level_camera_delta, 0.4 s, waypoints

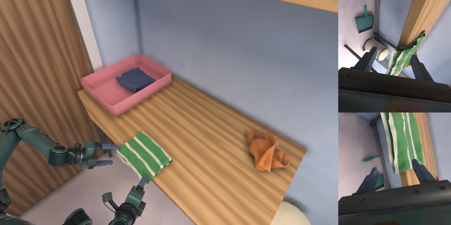R -97 715 283, 21 47 86, 38 -85 37, 78. L -239 715 419, 80 50 33, 37 -84 38, 78. Base. Camera 1475, 1 72 69, 100 -2 0

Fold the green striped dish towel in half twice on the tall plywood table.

R500500501500500499500 L501500501501500499500 B500500500
